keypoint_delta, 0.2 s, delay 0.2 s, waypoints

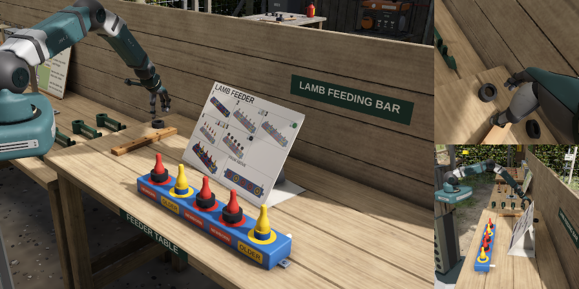R -230 620 1692, 0 100 0, 42 0 91, 73, tips 15 2 125, 24 91 126, 6 91 125. Base. Camera 698, 0 41 91, 100 -1 0

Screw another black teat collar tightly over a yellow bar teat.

R488526532500502497499500508t500500500i500500500 B500500500
